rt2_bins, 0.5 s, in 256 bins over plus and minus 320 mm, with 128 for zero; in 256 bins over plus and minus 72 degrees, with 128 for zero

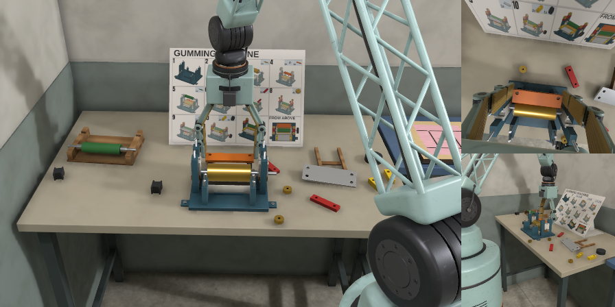R 338 -607 905, 0 1 -100, -100 1 0, 131. Base. Camera 319 509 1627, 1 -84 -55, -100 -2 1

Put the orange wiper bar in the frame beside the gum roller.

0 128 128 124 128 128 128 79 128 128 128
